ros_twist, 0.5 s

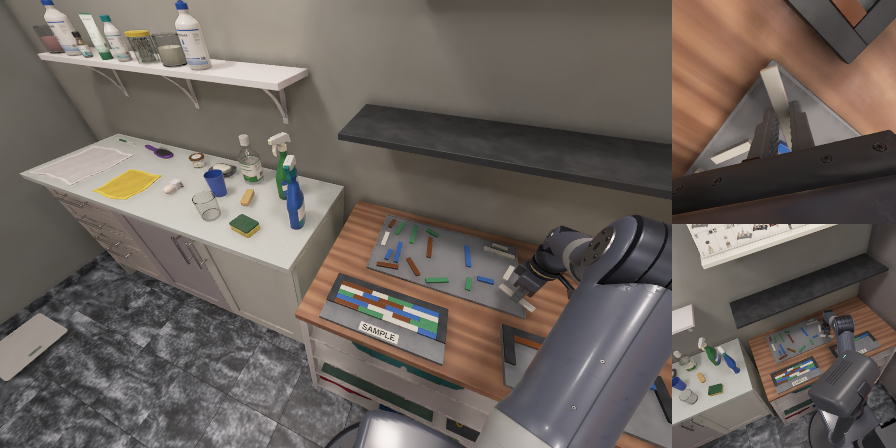R 586 -143 883, 0 1 -100, -85 53 1, 15. Base. Camera 17 186 1535, 67 29 -69, 40 -92 0

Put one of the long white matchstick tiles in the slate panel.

twist: {linear: {x: -0.117, y: -0.210, z: -0.003}, angular: {x: 0.00, y: 0.00, z: 0.49}}
gripper: {position: 0.000}
cmd_vel: {linear: {x: 0.000, y: 0.000}, angular: {z: 0.000}}
